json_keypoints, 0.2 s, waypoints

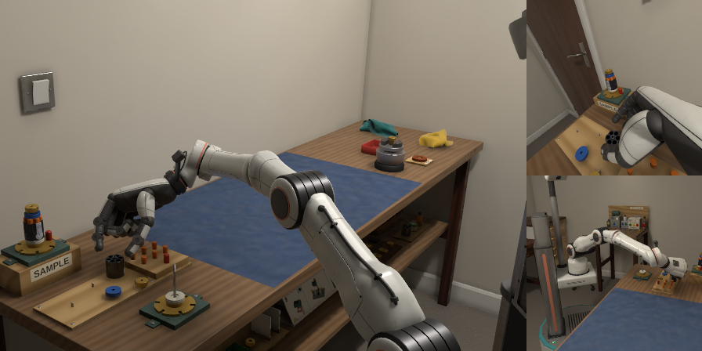R 590 -511 80, 27 67 -70, 94 -35 2, 33, tips 21 29 177, 22 104 178, 9 62 106, -14 57 94, -30 55 85. Base. Camera 380 789 703, -9 -94 -33, -100 8 3
{"arm": {"points": [558.5, -591.2, 163.6, 565.7, -502.1, 79.3, 614.9, -520.7, 80.3], "thumb": [21.0, 29.1, 176.6], "index": [21.5, 104.1, 178.0], "middle": [9.1, 61.8, 105.6], "ring": [-13.7, 57.5, 94.0], "little": [-30.1, 55.4, 84.7]}, "base": [0.0, 0.0, 0.000]}

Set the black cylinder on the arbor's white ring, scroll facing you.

{"arm": {"points": [559.0, -591.0, 155.4, 566.8, -501.9, 71.2, 616.0, -520.9, 72.2], "thumb": [21.1, 28.9, 176.6], "index": [21.4, 103.4, 177.9], "middle": [9.1, 62.0, 105.9], "ring": [-13.7, 57.4, 94.1], "little": [-29.4, 55.1, 84.3]}}
